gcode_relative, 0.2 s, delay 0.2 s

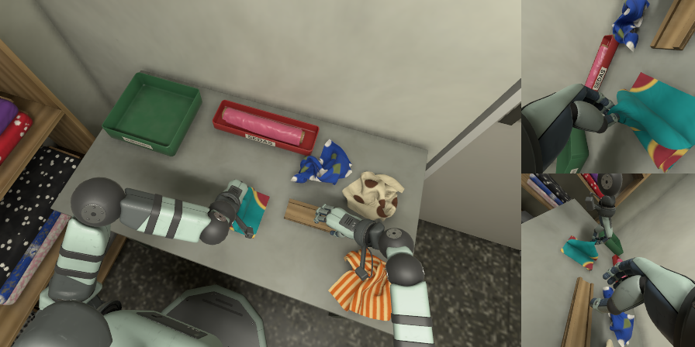R 474 -269 149, 8 25 -97, 33 91 26, 39, tips 12 14 105, 18 66 105, 3 66 106, -11 65 102. L 488 -3 89, 6 21 -98, -99 10 -4, 1, tips 14 -34 103, 19 -48 105, 4 -48 105, -11 -43 102. Base. Camera 220 -182 957, 39 15 -91, 34 -94 -1

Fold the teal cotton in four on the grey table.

T1 G91 G1 X0.0 Y0.0 Z0.0 A0.0 B0.0 C0.0 S39.6
T2 G91 G1 X-0.9 Y20.3 Z10.2 A-1.9 B0.4 C0.5 S0.0
